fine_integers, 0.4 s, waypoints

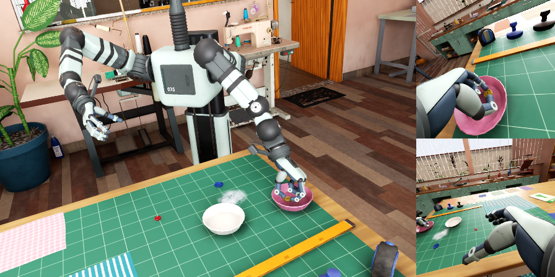R 552 -6 207, -17 82 -54, 97 23 5, 81, tips 13 -10 103, 18 89 104, 3 90 105, -11 90 102. L 538 512 17, 41 -11 -90, -23 -97 1, 6, tips 15 -25 90, 15 -51 92, 5 -36 57, -9 -34 51. Camera 1252 638 580, -81 -39 -45, -38 92 -11
55158,-585,20676,-13763,-17905,-8058,8060,1251,-1033,10330,1776,8897,10428,329,8961,10529,-1056,8988,10219,53836,51151,1680,29897,-3452,6676,582,1452,-2516,9039,1493,-5076,9190,525,-3641,5701,-866,-3417,5105

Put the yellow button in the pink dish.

55170,-569,20671,-13757,-17913,-8070,8060,1251,-1032,10330,1776,8897,10428,329,8961,10529,-1056,8988,10219,53924,51172,221,29896,-3443,6689,0,1462,-2816,8929,1495,-4791,9072,520,-3643,5737,-867,-3417,5138
